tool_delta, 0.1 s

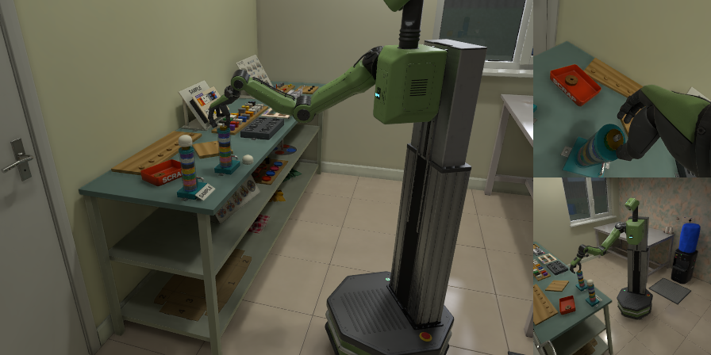R -210 534 1712, 1 100 0, -88 1 47, 44, tips 2 15 123, 23 74 125, 6 74 125, -10 40 66. Base. Camera 741, -1 42 91, 100 2 0

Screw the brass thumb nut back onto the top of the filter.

R504497499499501501497t522502501i500504500m500505500r500500500 B500500500
